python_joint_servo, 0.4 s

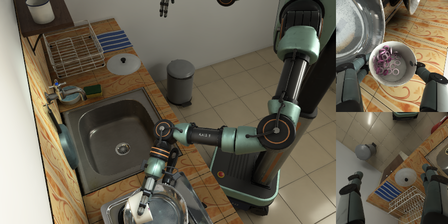R joints 57 0 58 0 -115 -90, 657 -236 1163, 0 0 -100, 0 100 0, 126, tips 0 -75 146, 12 74 147, -12 74 147. L joints -12 61 87 -5 -83 -66, 375 772 1098, 0 91 -42, -22 41 89, 76, tips 0 49 146, 12 -46 147, -12 -44 147. Torso joints 889. Camera 208 1015 1866, 22 -61 -76, -94 -34 0
right.servo_j([0.998, 0.000, 1.017, -0.001, -2.015, -1.571])
right.gripper.move(0.126)
right.move_thumb(0.000, -0.075, 0.146)
right.move_index(0.012, 0.074, 0.147)
right.move_middle(-0.012, 0.074, 0.147)
left.servo_j([-0.202, 1.067, 1.525, -0.085, -1.440, -1.160])
left.gripper.move(0.076)
left.move_thumb(0.000, 0.049, 0.146)
left.move_index(0.012, -0.046, 0.147)
left.move_middle(-0.012, -0.044, 0.147)
torso.move(0.889)

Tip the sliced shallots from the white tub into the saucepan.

left.servo_j([-0.274, 1.051, 1.560, -0.207, -1.450, -0.787])
left.gripper.move(0.062)
left.move_thumb(0.000, 0.037, 0.146)
left.move_index(0.012, -0.035, 0.146)
left.move_middle(-0.012, -0.034, 0.147)
